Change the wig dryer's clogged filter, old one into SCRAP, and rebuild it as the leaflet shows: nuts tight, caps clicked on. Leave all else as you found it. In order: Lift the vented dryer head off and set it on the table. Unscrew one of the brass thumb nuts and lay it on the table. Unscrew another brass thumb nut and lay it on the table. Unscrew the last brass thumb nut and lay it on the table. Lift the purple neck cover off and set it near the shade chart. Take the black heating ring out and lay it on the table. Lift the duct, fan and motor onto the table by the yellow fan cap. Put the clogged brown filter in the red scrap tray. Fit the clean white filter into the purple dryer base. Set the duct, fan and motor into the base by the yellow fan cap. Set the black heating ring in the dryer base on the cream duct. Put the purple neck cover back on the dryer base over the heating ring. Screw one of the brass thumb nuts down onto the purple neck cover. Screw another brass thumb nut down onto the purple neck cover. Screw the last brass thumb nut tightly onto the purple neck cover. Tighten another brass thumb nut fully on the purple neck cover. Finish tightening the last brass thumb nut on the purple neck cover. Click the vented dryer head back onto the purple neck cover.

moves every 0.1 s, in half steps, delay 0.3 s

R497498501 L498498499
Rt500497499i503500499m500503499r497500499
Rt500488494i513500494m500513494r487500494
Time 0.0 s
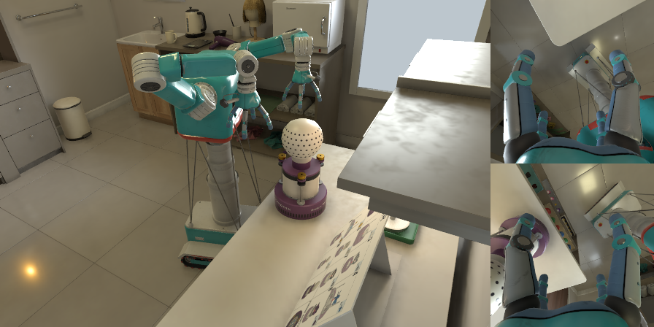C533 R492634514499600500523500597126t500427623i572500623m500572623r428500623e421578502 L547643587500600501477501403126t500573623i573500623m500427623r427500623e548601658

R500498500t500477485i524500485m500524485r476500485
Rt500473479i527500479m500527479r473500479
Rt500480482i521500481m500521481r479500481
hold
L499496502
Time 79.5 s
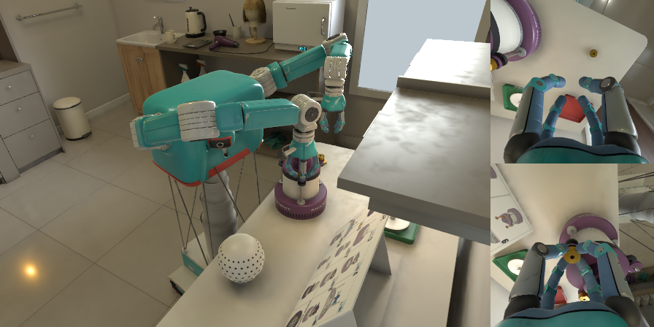C533 R530652465500600500486500599019t500484622i516500622m500516623r484500622e463591440 L564644523500600500446500584032t500523623i523500623m500477623r477500623e582595593

R498496499499384497500
R498496499501384498500
R498496499500384500500
R498496499499382497500
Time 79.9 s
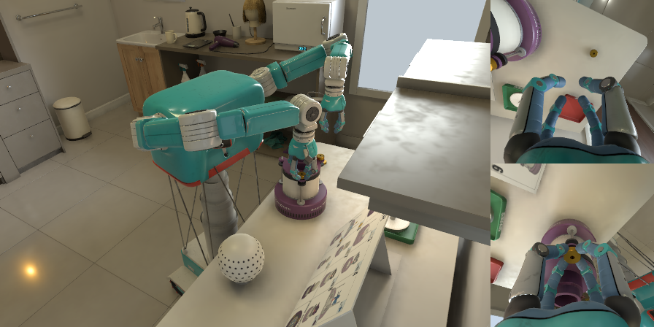C533 R530652465499600500415500553019t500484622i516500622m500516623r484500622e464596438 L564644523500600500446500584032t500523623i523500623m500477623r477500623e582595593

R498498499501384498500
R496496499501384498500
R498496499500386500500
R498498499499384497500
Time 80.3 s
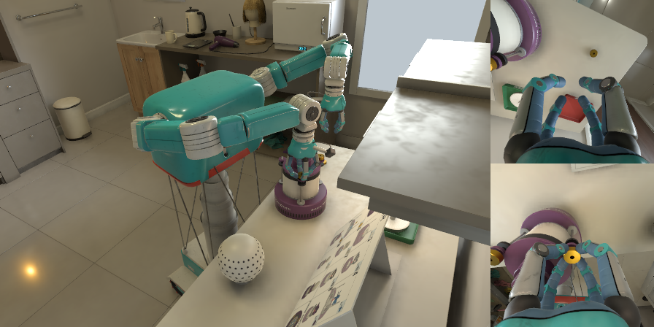C533 R530652465500600500405500469019t500484622i516500622m500516623r484500622e464600436 L564644523500600500446500584032t500523623i523500623m500477623r477500623e582595593

R498498499501384498500
R498496499500382500500
R498498499500384500500e499508497
R496498499501384498500
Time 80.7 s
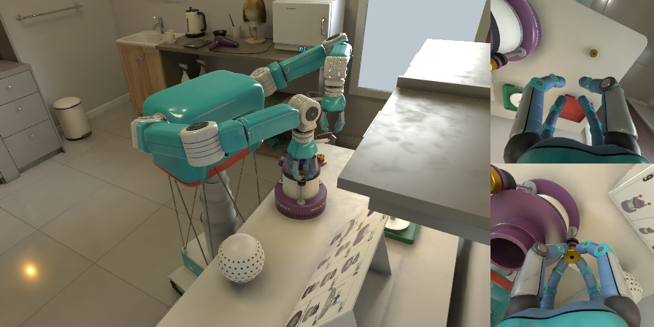C533 R530652465501600500462500407019t500483622i516500622m500516622r484500622e464604435 L564644523500600500446500584032t500523623i523500623m500477623r477500623e582595593

R496498499501386498500
R498498499500386500500
R498498499500384500500
R496498499501382498500
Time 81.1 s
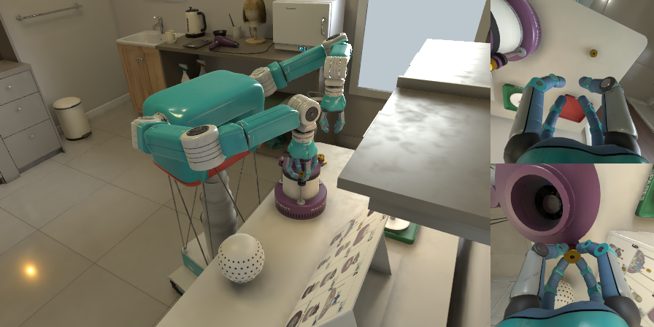C533 R530652465501600500546500411019t500483622i517500622m500516622r484500622e464606435 L564644523500600500446500584032t500523623i523500623m500477623r477500623e582595593

R496498499501382498500
R496498499498392499500
R496498499498432499500r517500491
hold
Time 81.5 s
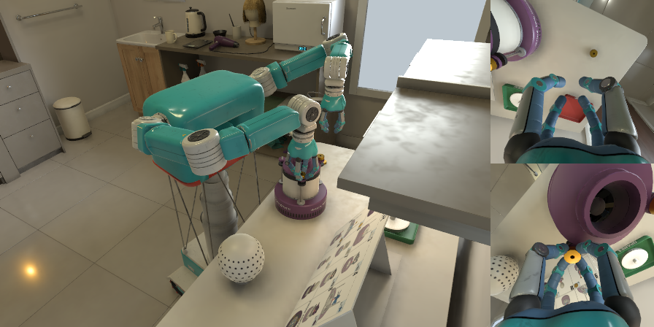C533 R531652465501600501598500478019t500484622i517500622m500516622r485500622e465609434 L564644523500600500446500584032t500523623i523500623m500477623r477500623e582595593

R496498499500496500500
hold
hold
R497498501500500500500
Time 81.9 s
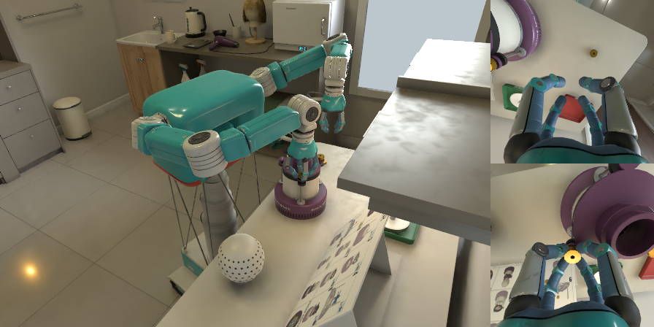C533 R531652465501600501600499509019t500484622i517500622m500516623r484500622e465610434 L564644523500600500446500584032t500523623i523500623m500477623r477500623e582595593

hold
hold
hold
R497498501500500500500
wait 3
R497496501500502500500t500511494i483501491m500482490r516501492
R498498499500508500500t500506497i492500496m500491496r508500496
R496498499499516502500t500499500i500500501m500500501r501500500
R496498499499532502500t500498500i502500500m500501500r498500500
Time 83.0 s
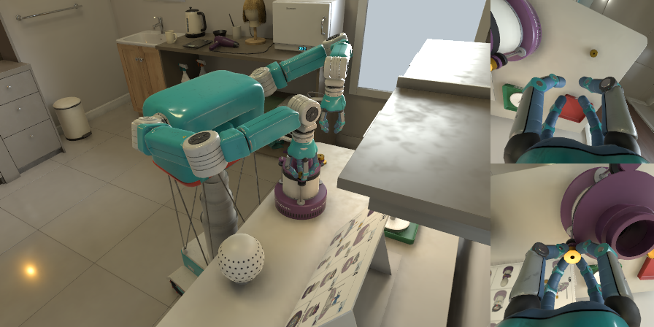C533 R531652465501600501600499509019t500484622i517500622m500516623r484500622e465609434 L564644523500600500446500584032t500523623i523500623m500477623r477500623e582595593

R496498499499552502500t500497500i502500500m500502500r497500500
R498498499500580500500t500497500i503500499m500502499r496500500
R499496502500602500500m500502499r497500500
R499496502500614500500
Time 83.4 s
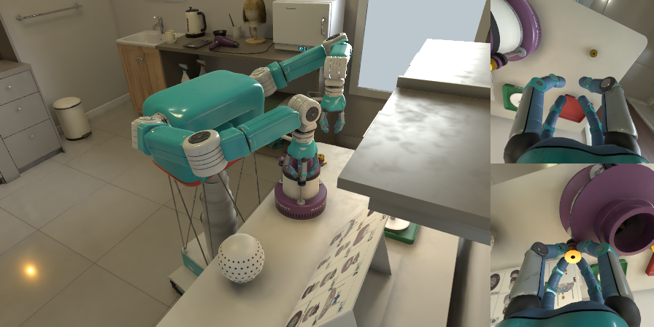C533 R530652465500600500600500491023t500482622i519500623m500518624r483500623e465609435 L564644523500600500446500584032t500523623i523500623m500477623r477500623e582595593

R499496502499616502500
R499496502499616502500t500499500m500502500r498500500
R499496502500616500500
R497498501500616500500t500498501i501500501
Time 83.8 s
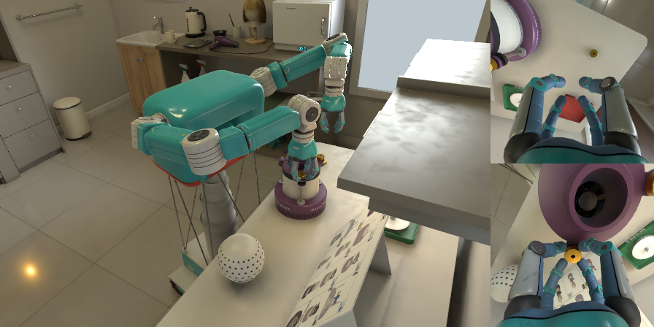C533 R530652465501600500566500425027t500479622i521500622m500520623r480500622e465607435 L564644523500600500446500584032t500523623i523500623m500477623r477500623e582595593

R497498501500616500500
R499496502500616500500
R499496502499618502500
R499496502499618502500r499500501
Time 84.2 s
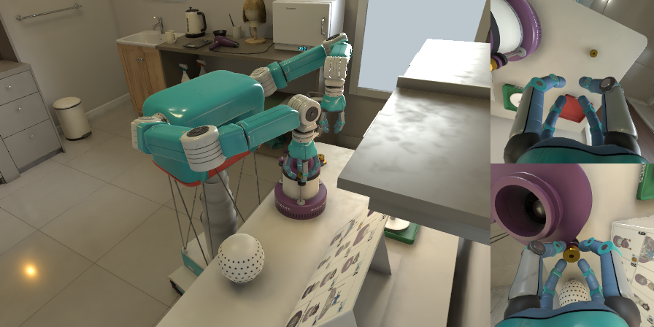C533 R530652465500600500485500401030t500478623i522500623m500522623r478500623e464605435 L564644523500600500446500584032t500523623i523500623m500477623r477500623e582595593

R499498502500616500500
R499498502500614500500e494478504
R499498502499616502500
R499494502499616502500
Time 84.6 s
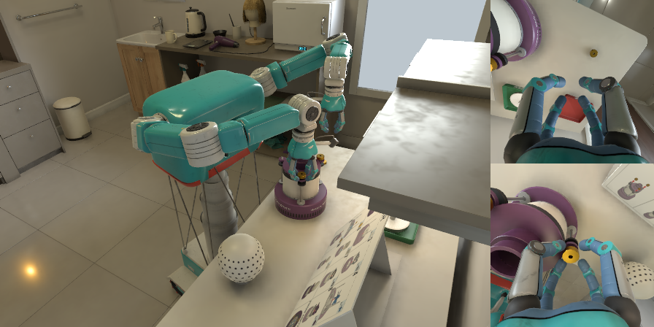C533 R530652465500600499415499448031t500477623i523500623m500522623r478500623e464602436 L564644523500600500446500584032t500523623i523500623m500477623r477500623e582595593

R499496502500616500500
R499496502500616500500
R497498501500618500500
R497496501499616502500
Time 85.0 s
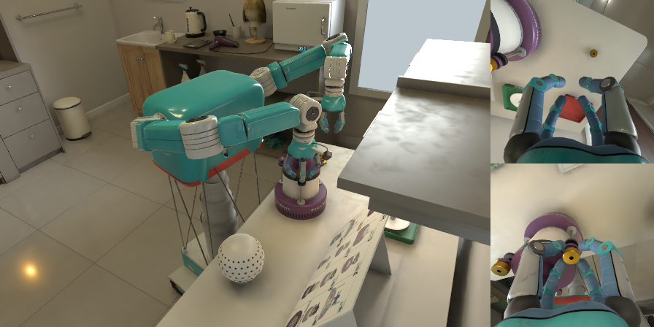C533 R530652465499600499405499531031t500477623i523500623m500522623r478500623e464598437 L564644523500600500446500584032t500523623i523500623m500477623r477500623e582595593

R499496502501616503500
R499498502500616500500
R499498502500616500500
R499496504499616502500
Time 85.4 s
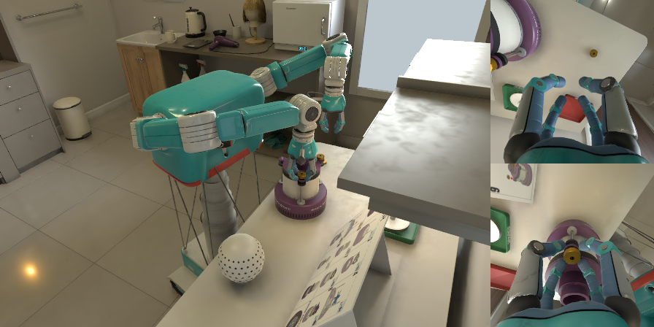C533 R530652465499600500463500593031t500477623i523500623m500522623r478500623e463594439 L564644523500600500446500584032t500523623i523500623m500477623r477500623e582595593

R499496502499610502500m500501501
R499498502500566500500
R499496502501524498500
R497498501500504500500
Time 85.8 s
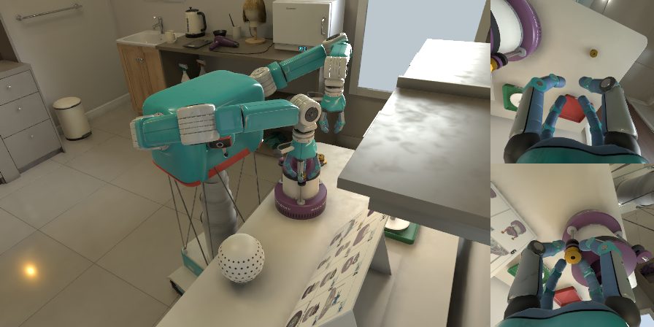C533 R530652465499600500546500589031t500477623i523500623m500522623r478500623e463590441 L564644523500600500446500584032t500523623i523500623m500477623r477500623e582595593

hold
Rt500505500i496500500m500495500r505500500
R499496502500498500500i495500500m500494500r506500500
R499498502500496500500t500506500i495500500m500494500
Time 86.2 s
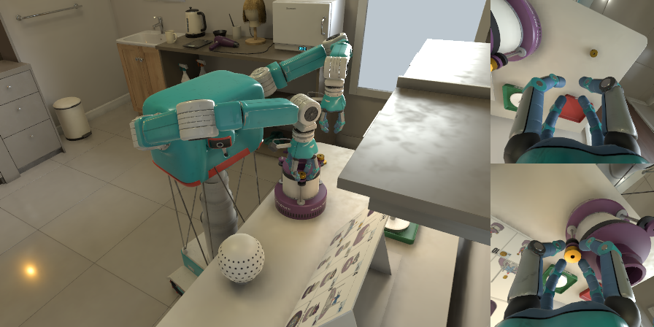C533 R530652465500600500563500577032t500477623i523500623m500523624r478500623e463589441 L564644523500600500446500584032t500523623i523500623m500477623r477500623e582595593

R499498502500490500500t500506500i494500500m500494500r506500500
R497498501500484500500t500501500i497500500m500493500r506500500
R497498501500472500500t500504498i494500497m500493497r506500497
R497498501500452500500t500510494i487500493m500486492r513500492
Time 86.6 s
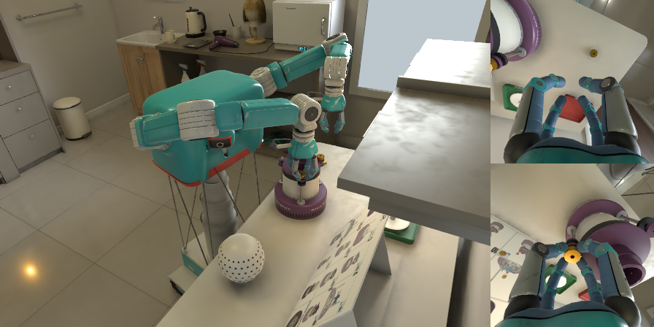C533 R530652465500600500560500580022t500482624i518500624m500518624r482500624e463590441 L564644523500600500446500584032t500523623i523500623m500477623r477500623e582595593

R497498501500424500500t500515492i480500489m500480487r520500488
R498498499501398498500i481500489m500479487r520500488
R498496499501386498500t500511494i484500492m500482490r517500491
R498496499499384497500t500512494i484500491r518500490
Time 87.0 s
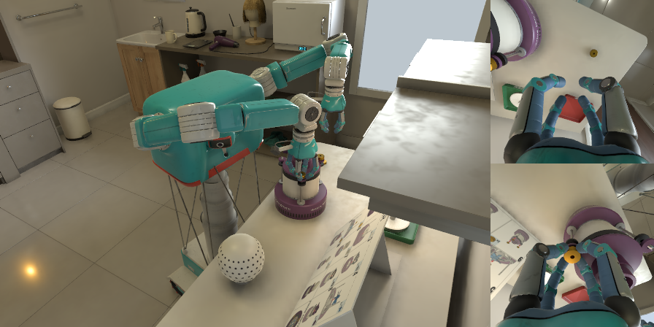C533 R530652465499600500528500596019t500484623i517500623m500516623r484500623e463592440 L564644523500600500446500584032t500523623i523500623m500477623r477500623e582595593

R498496499499384497500t500513493i482500490m500480489r520500489
R498496499498384499500
R498496499498384499500
R496496499501384498500
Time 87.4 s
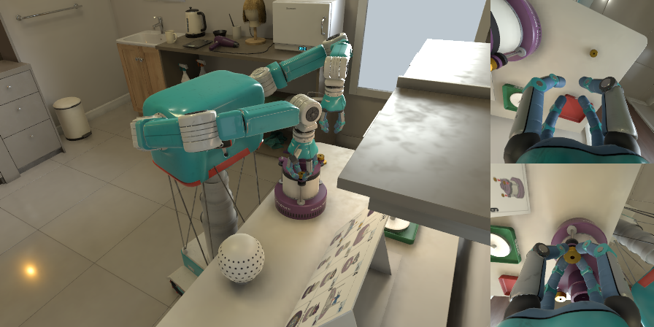C533 R530652465500600500445500584019t500484623i516500623m500516623r484500623e463596438 L564644523500600500446500584032t500523623i523500623m500477623r477500623e582595593

R496496499501384498500
R496496499499384497500
R496496499498384499500e503506499
R496496499500384500500
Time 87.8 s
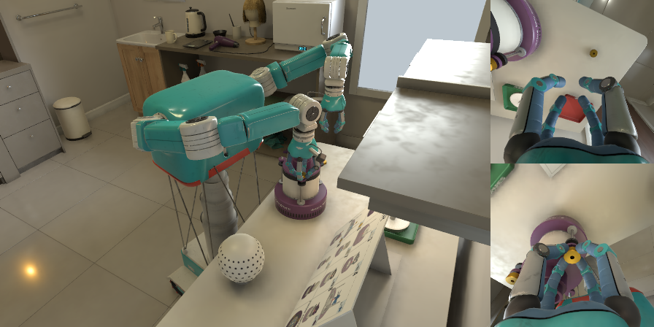C533 R530652465500600500401500512019t500484623i516500622m500516623r484500623e464600436 L564644523500600500446500584032t500523623i523500623m500477623r477500623e582595593

R498496499500384500500
R496496499501384498500
R496496499501382498500
R496498499501384498500
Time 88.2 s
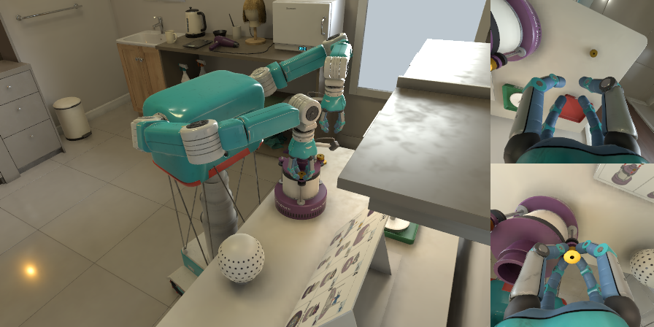C533 R530652465500600499426499432019t500484623i516500622m500516623r484500623e464603436 L564644523500600500446500584032t500523623i523500623m500477623r477500623e582595593

R498498499501384498500
R498496499498384499500
R498496499498384499500
R496498499501384498500
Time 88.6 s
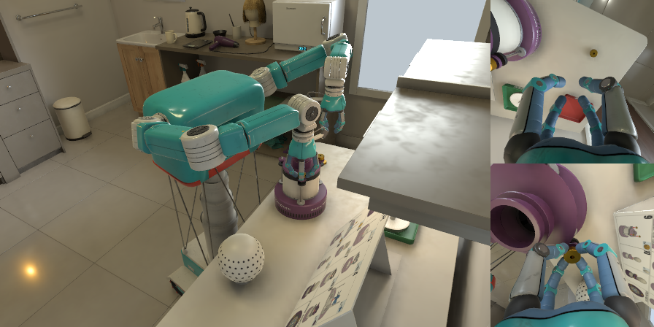C533 R530652465501600500505500400019t500484623i517500623m500516623r484500623e465606435 L564644523500600500446500584032t500523623i523500623m500477623r477500623e582595593

R496498499501384498500
R496498499500384500500
R498498499500384500500
R496498499500390500500
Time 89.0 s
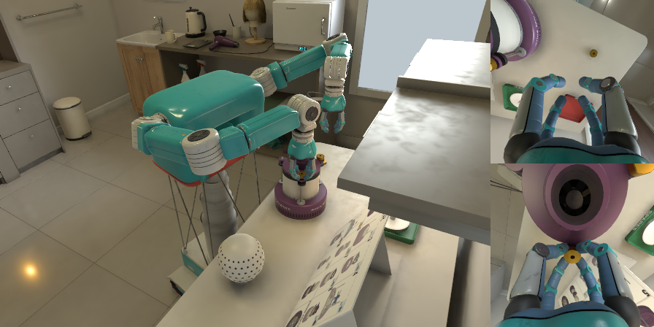C533 R530652465501600500579499439019t500484623i517500623m500516623r485500623e465609434 L564644523500600500446500584032t500523623i523500623m500477623r477500623e582595593

R496498499500432500500
R496498499500476500500
hold
hold
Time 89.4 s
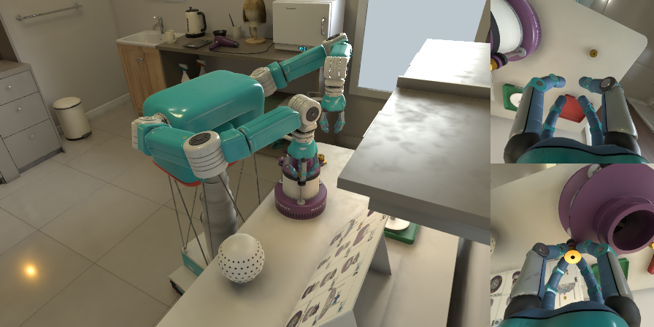C533 R531652465500600501600500507019t500484623i517500623m500516623r485500623e466610435 L564644523500600500446500584032t500523623i523500623m500477623r477500623e582595593

R497498501500500500500
hold
hold
hold
R497498501500500500500
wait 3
R498498499500506500500t500509496i487500494m500485493r513500494
R496498499499516502500t500503499i496500498m500496498r504500498
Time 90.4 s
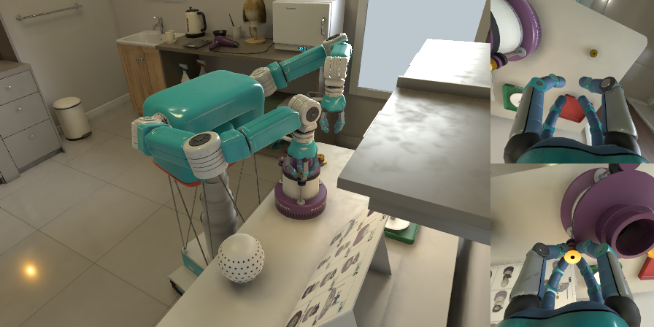C533 R531652465501600501600499509019t500484623i517500623m500516623r485500623e465610434 L564644523500600500446500584032t500523623i523500623m500477623r477500623e582595593

R496498499499534502500t500499500i501500500m500501500r499500500
R496498499500552500500t500498500i502500500m500502500r498500500
R498498499500580500500t500496500i503500500m500503500r497500500
R499496502499602502500t500496500i503500500m500503500r496500500
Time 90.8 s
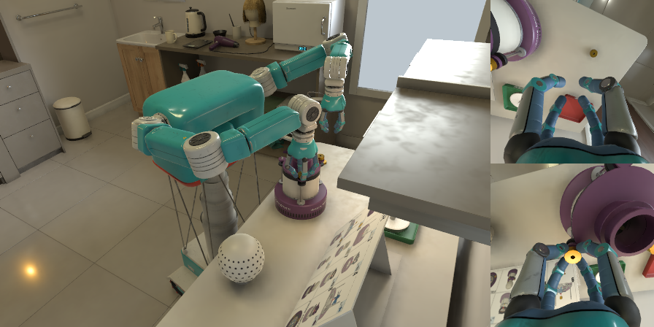C533 R530652465500600501600500496021t500483623i518500623m500518624r484500623e466610435 L564644523500600500446500584032t500523623i523500623m500477623r477500623e582595593

R499496502499614502500i502500499m500503499r496500500
R499496502499616502500m500502500
R499496502500616500500t500499500m500502500r497500500
R499496502498616499500t500499500m500501500
